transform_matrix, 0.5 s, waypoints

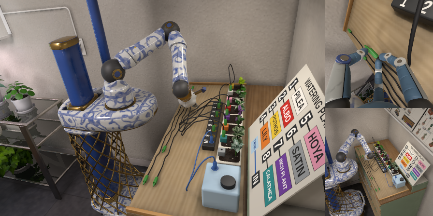R 388 151 50, 1 72 -69, -1 -69 -72, 22, tips 0 -37 150, 9 4 148, -9 4 148. Base. Camera 622 -910 661, -31 81 -50, 95 29 -11
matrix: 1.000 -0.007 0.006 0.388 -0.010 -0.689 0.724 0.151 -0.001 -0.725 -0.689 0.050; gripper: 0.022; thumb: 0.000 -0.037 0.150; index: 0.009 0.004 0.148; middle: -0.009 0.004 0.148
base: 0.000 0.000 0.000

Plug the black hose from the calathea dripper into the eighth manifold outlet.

matrix: 1.000 -0.007 0.007 0.388 -0.010 -0.689 0.724 0.151 0.000 -0.724 -0.690 0.049; gripper: 0.000; thumb: 0.000 -0.021 0.149; index: 0.006 0.004 0.147; middle: -0.007 0.004 0.147
